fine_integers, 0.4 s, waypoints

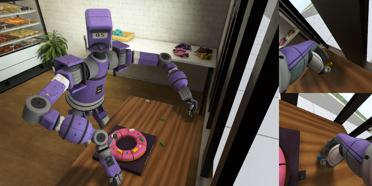R 502 -334 31, 0 1 -100, 96 -30 0, 21, tips 17 29 124, 25 64 125, 9 65 125, -10 42 58. L 559 387 42, 0 1 -100, -17 -99 -1, 23, tips 15 -28 125, 24 -66 125, 6 -66 125, -10 -40 66. Base. Camera 924 -733 855, -51 69 -51, 79 61 3
50187,-33386,3089,-25243,-18605,-98,2051,1699,2897,12383,2477,6436,12473,948,6461,12471,-989,4234,5782,55886,38680,4199,-31250,2612,11,2323,1470,-2775,12464,2374,-6627,12491,614,-6569,12547,-986,-4029,6584,0,0,0

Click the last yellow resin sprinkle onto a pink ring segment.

49697,-33791,4207,-25277,-18611,-136,2354,1539,2710,12433,2412,6528,12575,669,6549,12529,-988,4025,6514,55886,38623,4217,-31249,2612,11,2401,1487,-2732,12372,2371,-6631,12489,614,-6629,12547,-986,-4057,6544,-32,-9,-1
